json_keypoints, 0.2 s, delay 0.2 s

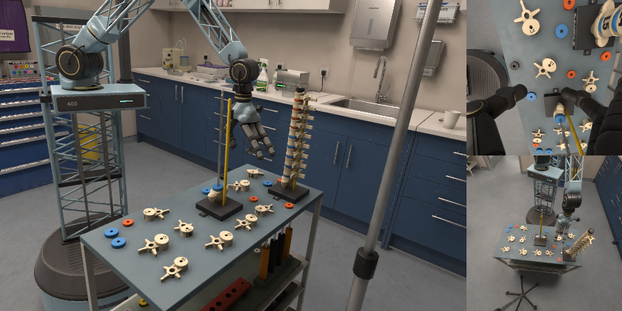R 612 453 164, 3 1 -100, 98 20 3, 58, tips 0 -42 165, 30 125 157, 0 40 168, -30 125 157. Camera 1521 -140 557, -79 49 -36, 50 86 6
{"arm": {"points": [609.0, 451.1, 283.6, 573.9, 445.0, 162.6, 650.3, 460.6, 164.8], "thumb": [0.0, -41.5, 165.5], "index": [30.3, 124.5, 157.2], "middle": [0.0, 39.7, 167.6], "ring": [-30.3, 124.6, 156.8]}}

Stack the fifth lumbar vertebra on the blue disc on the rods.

{"arm": {"points": [622.7, 469.9, 206.9, 589.1, 479.1, 85.5, 664.5, 457.3, 88.4], "thumb": [0.0, -41.9, 165.7], "index": [30.3, 124.4, 157.3], "middle": [0.0, 39.9, 167.6], "ring": [-30.3, 125.4, 156.5]}}
